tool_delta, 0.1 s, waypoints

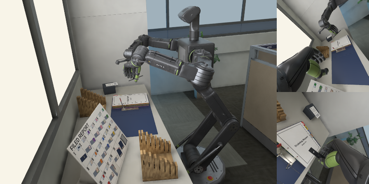R -67 524 1587, 28 96 -5, -21 11 97, 8, tips 15 35 124, 22 58 125, 4 57 125, -12 55 122, -28 54 109. L -50 382 1142, -11 97 23, 39 25 -89, 29, tips 15 -25 124, 21 -69 125, 4 -69 125, -12 -70 122, -27 -72 109. Base. Camera 775, -3 38 92, 100 7 0

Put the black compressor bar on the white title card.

R503501503500500500492t500512496i499493497m500499499r500499500l500501500 L498500502500500500499t500501500i500501500m500500500r500499500l500500500 B500500500
